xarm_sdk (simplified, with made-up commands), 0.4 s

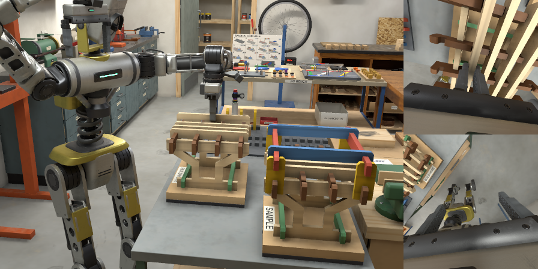R 300 -200 491, 0 0 -100, 0 -100 0, 110. L 416 199 239, 0 0 -100, 55 -83 0, 11. Base. Camera 1329 -901 661, -62 71 -32, 75 66 1
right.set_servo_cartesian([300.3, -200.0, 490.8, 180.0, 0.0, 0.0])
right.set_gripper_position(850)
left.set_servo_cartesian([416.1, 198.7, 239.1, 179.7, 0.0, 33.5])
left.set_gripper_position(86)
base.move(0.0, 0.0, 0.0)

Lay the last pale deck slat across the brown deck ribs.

left.set_servo_cartesian([416.5, 198.4, 229.5, 179.7, 0.0, 33.5])
left.set_gripper_position(0)
